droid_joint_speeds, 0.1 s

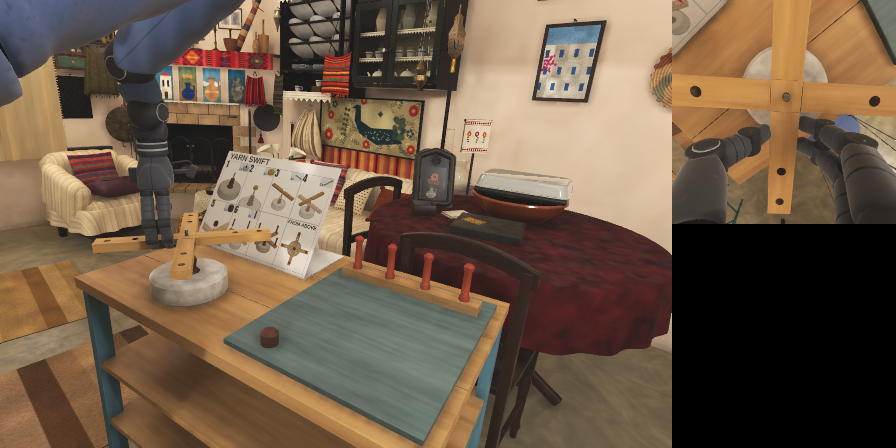R joints 119 -3 -108 116 -61 17 -32, 513 211 135, 2 -1 -100, -49 -87 0, 31, tips 0 -27 176, 15 26 178, -15 26 178. Torso joints 633. Base. Camera 188 -628 446, 69 66 -31, 70 -71 5

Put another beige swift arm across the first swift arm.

[0.00, 0.00, 0.00, 0.00, 0.00, 0.00, 0.00, 0.79, 0.000, -0.020, 0.002, 0.000, 0.023, 0.002, 0.000, 0.023, 0.002, 0.000, 0.000, 0.000, 0.00]
